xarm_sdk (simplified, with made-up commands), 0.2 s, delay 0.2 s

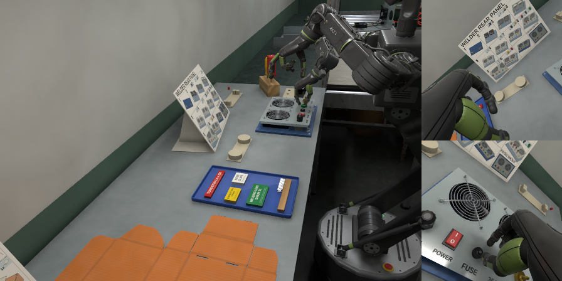R 383 -48 95, -3 -1 -100, 100 0 -3, 4, tips 16 33 124, 16 60 126, 6 43 74, -10 40 66, -21 39 59. L 404 267 329, -1 -1 -100, -100 1 1, 58, tips 14 -3 125, 20 -39 107, 4 -112 124, -9 -33 67, -19 -34 62. Base. Camera 239 1443 690, 34 -81 -47, -93 -35 -7
right.set_servo_cartesian([383.4, -48.1, 95.4, -178.5, 0.8, 89.9])
right.set_gripper_position(36)
right.move_thumb(15.6, 32.9, 123.9)
right.move_index(15.7, 60.5, 125.6)
right.move_middle(6.3, 43.5, 73.8)
right.move_ring(-9.8, 40.4, 66.0)
right.move_little(-21.2, 38.9, 59.3)
left.set_servo_cartesian([403.7, 266.7, 328.7, 179.3, -0.4, -90.5])
left.set_gripper_position(515)
left.move_thumb(14.1, -2.7, 124.9)
left.move_index(20.2, -39.2, 106.5)
left.move_middle(3.7, -112.5, 124.3)
left.move_ring(-9.1, -33.2, 67.1)
left.move_little(-19.3, -33.8, 62.1)
base.move(0.0, 0.0, 0.0)

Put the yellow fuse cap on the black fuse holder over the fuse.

right.set_servo_cartesian([383.5, -48.1, 95.4, -178.5, 0.8, 89.9])
right.set_gripper_position(37)
right.move_thumb(15.4, 32.9, 123.8)
right.move_index(15.6, 61.3, 125.3)
right.move_ring(-9.9, 40.2, 65.3)
right.move_little(-20.9, 38.9, 59.3)
left.set_servo_cartesian([403.6, 266.7, 328.7, 179.4, -0.4, -90.5])
left.set_gripper_position(636)
left.move_thumb(15.1, 11.6, 122.8)
left.move_index(15.5, -105.6, 123.9)
left.move_middle(6.6, -43.6, 74.9)
left.move_ring(-9.0, -36.6, 67.1)
left.move_little(-20.7, -38.4, 58.9)
base.move(0.0, -0.1, 0.0)
